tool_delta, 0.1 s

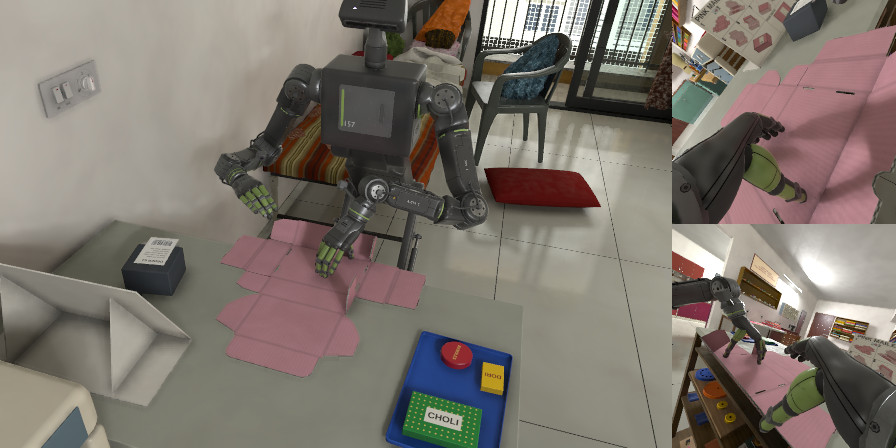R -162 835 1327, 56 68 -47, 19 -66 -73, 96, tips 15 -13 123, 21 105 124, 4 106 125, -12 107 122, -28 105 102. L 22 898 1186, -2 100 -2, 77 2 64, 94, tips 15 7 124, 21 -101 125, 4 -101 125, -12 -102 122, -27 -98 105. Base. Camera 1703, 1 55 84, 100 -3 0

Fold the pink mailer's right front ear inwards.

R501500501500500500500t500501500i500500500m500500500l500500500 L500501500500500500499t500500501i500500500m500500500r500500500l499497499 B500500500
